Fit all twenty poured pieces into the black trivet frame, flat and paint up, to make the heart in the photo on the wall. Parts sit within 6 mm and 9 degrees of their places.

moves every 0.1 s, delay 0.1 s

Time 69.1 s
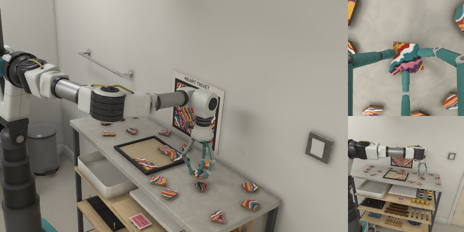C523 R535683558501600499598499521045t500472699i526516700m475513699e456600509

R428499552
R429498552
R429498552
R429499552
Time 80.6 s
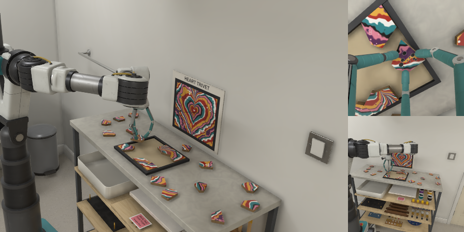C523 R472684629500600500554500584037t500478699i522513700m476513700e472598539

R494501492500519500500
R497500497
hold
hold
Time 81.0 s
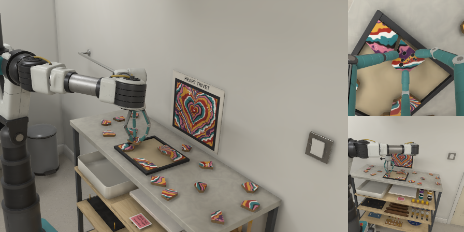C523 R470685626500600500571500570037t500478699i522513700m476513700e471599535

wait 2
R498499500500498500500
R497499499500496499500
R496499499500495499500
R496500498501495499500
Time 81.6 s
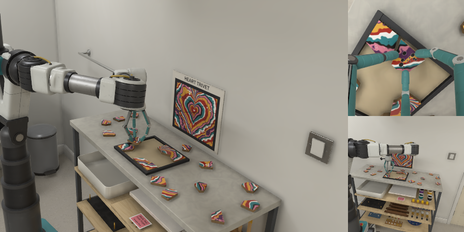C523 R469685626500600500571500571037t500478699i522513700m476513700e471599535

R497501499
R498503499
R498504500
R499505500
